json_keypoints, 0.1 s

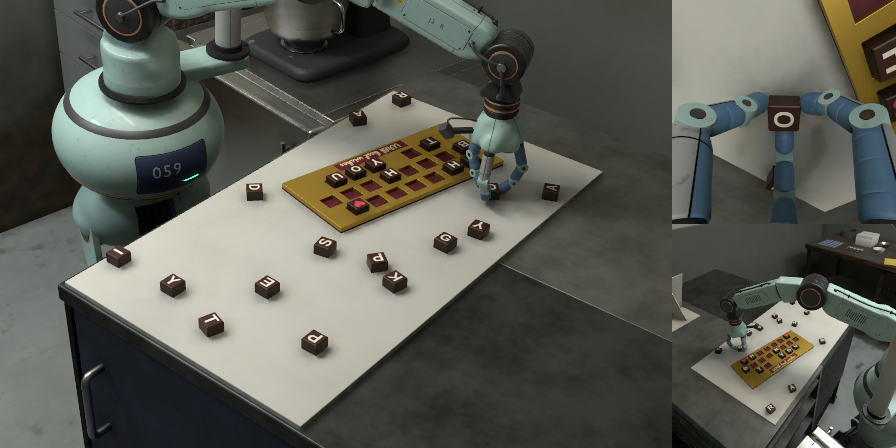R 550 401 952, -1 0 -100, -55 83 0, 30, tips 0 -23 146, 20 12 146, -19 12 146. Base. Camera 1744 -713 1962, -69 46 -56, 54 84 3
{"arm": {"points": [551.4, 401.0, 1072.1, 564.2, 380.1, 952.0, 536.7, 421.8, 952.2], "thumb": [0.0, -23.2, 146.2], "index": [19.9, 12.3, 145.8], "middle": [-19.2, 11.6, 145.7]}, "base": [0.0, 0.0, 0.000]}

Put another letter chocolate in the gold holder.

{"arm": {"points": [548.8, 400.7, 1092.8, 556.9, 385.7, 972.8, 538.7, 415.5, 972.9], "thumb": [0.0, -19.9, 145.1], "index": [16.1, 8.3, 144.9], "middle": [-15.1, 9.4, 144.1]}, "base": [0.0, -0.1, 0.000]}
